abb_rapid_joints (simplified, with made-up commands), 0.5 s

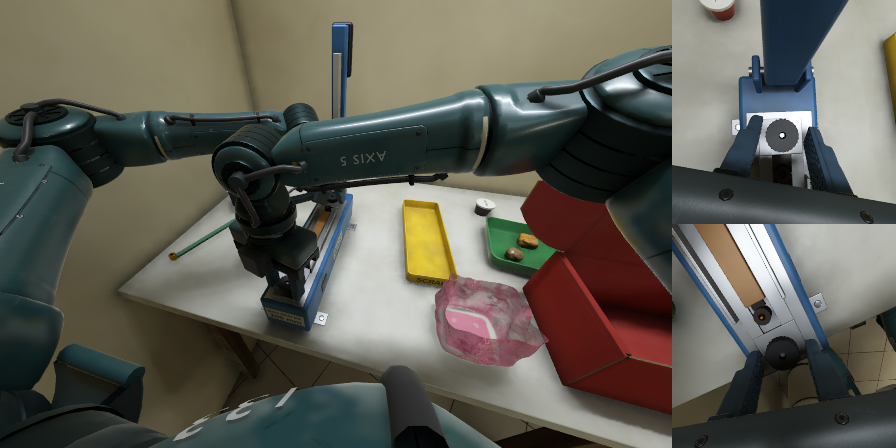R joints 112 -13 -96 90 -68 80 -65, 298 153 97, 0 -1 -100, -26 -96 1, 41. L joints 103 40 -100 99 80 -68 47, 565 146 100, 45 -12 -89, -26 -97 0, 41. Torso joints 247. Base. Head 14 40. Camera 111 21 404, 74 19 -64, 25 -97 0
T_ROB_R: MoveAbsJ [111.6,-12.6,-95.9,89.8,-68.4,80.3,-65.3], v10, fine, tool0;
T_ROB_R: g_MoveTo 41.2;
T_ROB_L: MoveAbsJ [102.9,40.0,-99.6,98.6,79.8,-67.6,46.7], v10, fine, tool0;
T_ROB_L: g_MoveTo 41.3;
Set_torso [246.8];
Set_base [0.0,0.0,0.0];
Set_head [14.4,40.2];

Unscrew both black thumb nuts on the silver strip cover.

T_ROB_R: MoveAbsJ [116.5,-13.7,-99.9,89.0,-63.1,75.7,-17.0], v40, fine, tool0;
T_ROB_R: g_MoveTo 35.2;
T_ROB_L: MoveAbsJ [95.1,42.1,-90.1,84.5,105.0,-68.3,-25.2], v150, fine, tool0;
T_ROB_L: g_MoveTo 35.3;
Set_base [-0.1,-0.1,0.0];
Set_head [14.4,40.0];
